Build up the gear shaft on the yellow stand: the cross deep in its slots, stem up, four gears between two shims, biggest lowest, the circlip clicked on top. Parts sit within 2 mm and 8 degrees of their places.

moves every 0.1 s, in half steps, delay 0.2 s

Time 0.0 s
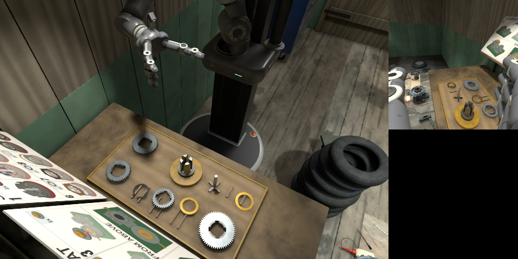C551 R490625417565508424424497435152t500408676i530590678m500590678r470590678e507546492

hold
Ri500503499r500503499
Ri500513494r500513494
Ri500520490r500520490
Ri500528483r500528483
Ri500521485r500521485
Ri500511491r500511491
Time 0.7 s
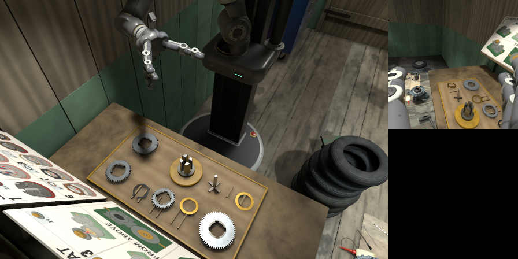C551 R490625417565508424424497435152t500408676i530606671m500590678r470606671e507546492

Ri500505496r500505496
Ri500503497r500503497
Rt500501500i500507494m500499500r500507494
R507510496508496500500t500509500m500491500
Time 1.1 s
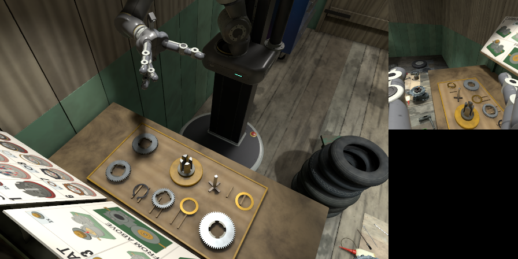C551 R490625417565508424424497435152t500407676i530619662m500590678r470619662e507546492

R520524491524490499500t500512500m500488500
R527536487535486499500t500511499m500489499
R530542487541486499500t500509499m500490499
R528544489544488501500t500507500m500489500
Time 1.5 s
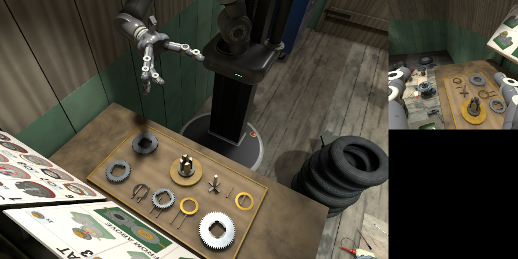C551 R493629415568516429427506431139t500417677i530624657m500579679r470624657e508546490

R527544490545490506500t500507500m500488500
R524544490545492508500t500507500m500489500
R521544490545494511500t500507500m500495500
R516544490545498514500t500508500m500496500
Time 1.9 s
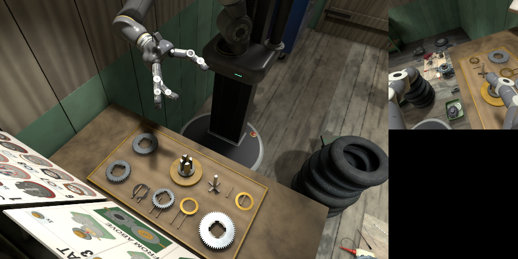C551 R499640413574538445434529431117t500426676i530625657m500566678r470625657e511546486

R513544490544502515500t500508499m500498500
R511542489542504520500t500499500i500499501m500493500r500499501
R507540487541506524500t500506501i500496503m500483500r500496503
R503538483538510527500t500503500i500499500m500501500r500499500
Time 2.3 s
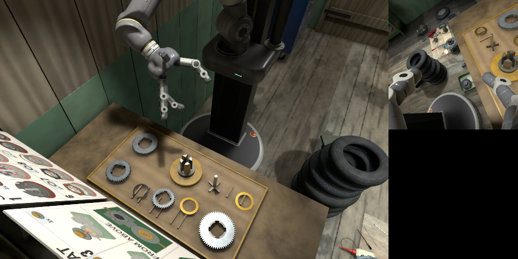C551 R502649412571558461432544442105t500433676i530625657m500561678r470625657e515545482

R500538480534512528500i500501499r500501499
R496530476530516532500
R493518470527520535500
R493506462520522537500
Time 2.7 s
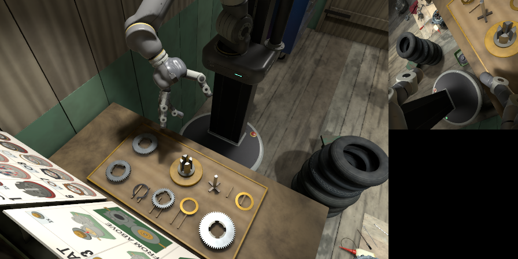C551 R502660408554582479418544463098t500437676i530624657m500558678r470624657e520544478

R491498455513524538500
R491496449504526538500
R496496445496528535500
R500496441489526531500
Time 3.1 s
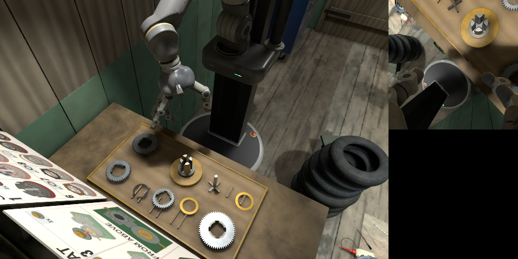C551 R500662399526595485404523484100t500437676i530624657m500560678r470624657e528542478

R503496441484524527500
R507496442480522520500
R513496442477520517500
R517496443476518513500
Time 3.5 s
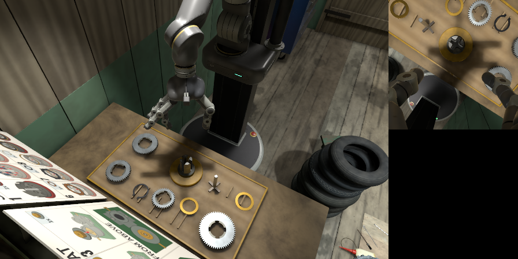C551 R499661387503597476400503500100t500437676i530624657m500560678r470624657e533541479

R520496443473516510500
R523498446472514506500
R525500449470514501500
R528498452472512500500
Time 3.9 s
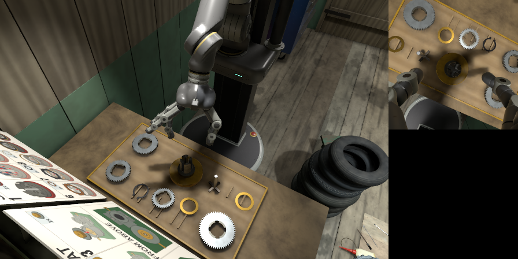C551 R502660372488590458401494516100t500437676i530624657m500560678r470624657e536541478

R530500459475508497500
R523500472480504497500
R507502490
R500502500
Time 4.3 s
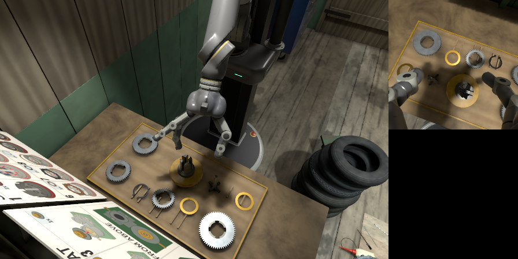C551 R508659361485580442403499524100t500437676i530624657m500560678r470624657e538541476

hold
Rt500501500m500499500
R504504499501504499500t500510500m500491500
R511510494504508499500t500512500m500488500
R517514491506510500500m500488500
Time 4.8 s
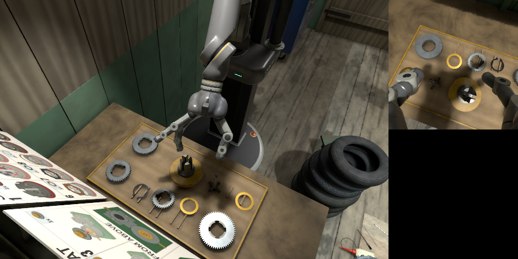C551 R509659360485579440403500525100t500437676i530624657m500560678r470624657e538542475

R517514491508510500500t500506500m500488493
R518514490508512500500t500504500e516506476
R533522482514522497500t500509492m500495493
R551534472521534496500t500505497m500498500
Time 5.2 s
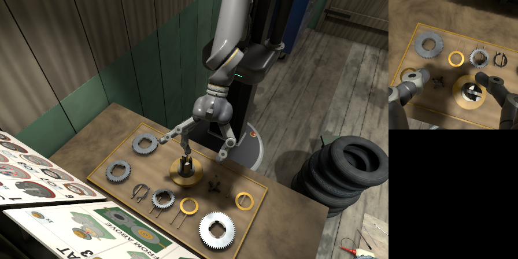C551 R512662359482581445405500531074t500448676i530624657m500546676r470624657e542543471

R561536465525540494500t500508500i500496503m500489496r500496503
R557536466525542491500t500502496i500500499m500499497r500500499
R552534470523542489500t500504497i500501500m500498499r500501500
R552536470521540487500t500509496i500497503m500492498r500497503
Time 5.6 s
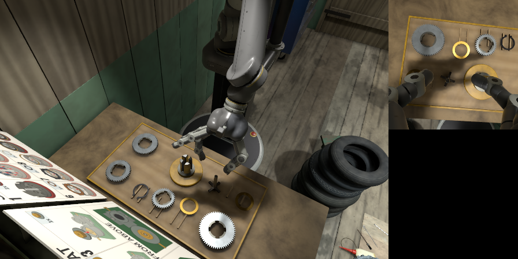C551 R522669353474589463415497552060t500455673i530623658m500538671r470623658e550548458

R554538469523540486500t500500496i500502499m500503500r500502499
R549538470521540484500t500502498i500499501m500497498r500499501
R547542473518540482500t500495498i500502498m500507500r500502498
R545546477517540480500t500497498m500505500
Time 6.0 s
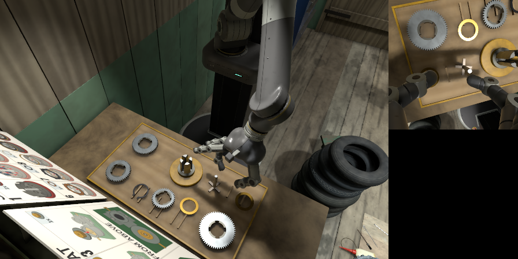C551 R533677347475596488435493576047t500462669i530622659m500532668r470622659e556559440

R541552479516540479500t500497499i500502498r500502498
R537558480513540476500
R527560487510534479500
R514556497507526482500t500499500
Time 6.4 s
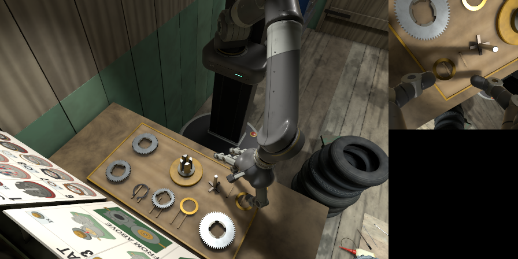C551 R544687342488599507461488591056t500459666i530624657m500539668r470624657e557573425

R506534500503516489500
hold
hold
R499500501
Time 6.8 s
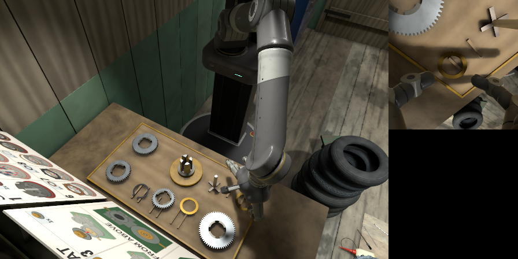C551 R549698341503599515480486597058t500458666i530625657m500539668r470625657e554583417

hold
R499508501
R501526504501500499500
R501540507503500497500
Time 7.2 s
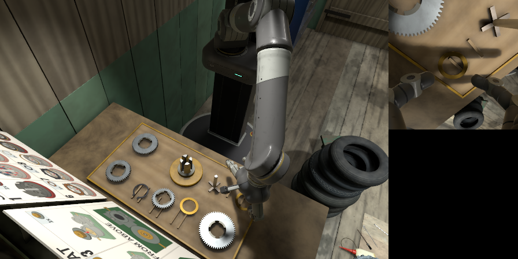C551 R549698341503599514480486597058t500458666i530625657m500539668r470625657e554583417

R501540504
R500530503
R500520503
R500514503
